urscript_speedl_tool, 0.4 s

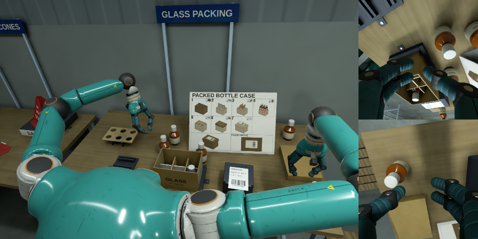R 403 662 586, -1 100 1, -95 -1 30, 37, tips 0 -28 146, 12 26 147, -12 27 147. L -191 644 865, 26 93 -25, 68 1 74, 13, tips 0 15 145, 12 -14 147, -12 -14 147. Base. Camera 1681, -4 57 82, 100 6 0

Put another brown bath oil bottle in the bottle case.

speedl(in_tool([-0.006, -0.131, 0.011, -0.01, 0.01, -0.15]), a=5) # right
rq_move(181) # right
set_thumb([0.000, 0.000, 0.000]) # right
set_index([0.000, 0.000, 0.000]) # right
set_middle([0.000, 0.000, 0.000]) # right
speedl(in_tool([0.000, 0.000, 0.000, 0.00, 0.00, 0.00]), a=5) # left
rq_move(229) # left
set_thumb([0.000, 0.000, 0.000]) # left
set_index([0.000, 0.000, 0.000]) # left
set_middle([0.000, 0.000, 0.000]) # left
set_base([0.000, 0.000, 0.000])
